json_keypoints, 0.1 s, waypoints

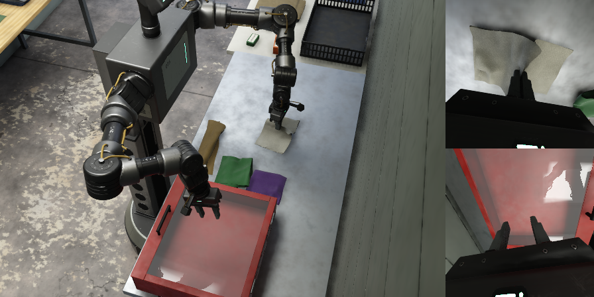R 435 -440 231, 21 1 -98, -97 -12 -21, 44. L 498 175 51, 0 0 -100, -9 -100 0, 3. Base. Camera 798 -1168 1545, -25 59 -77, 93 36 -3
{"right": {"points": [410.0, -441.6, 348.3, 465.8, -436.5, 237.5, 403.8, -444.4, 224.3]}, "left": {"points": [497.6, 175.3, 170.6, 496.5, 163.3, 50.6, 498.6, 186.3, 50.5]}, "base": [0.0, 0.0, 0.000]}

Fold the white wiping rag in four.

{"right": {"points": [410.2, -441.4, 347.7, 466.0, -436.2, 236.9, 404.0, -444.1, 223.7]}, "left": {"points": [501.1, 166.3, 218.1, 499.6, 155.2, 98.1, 501.8, 176.8, 98.0]}, "base": [0.5, 0.0, 0.000]}
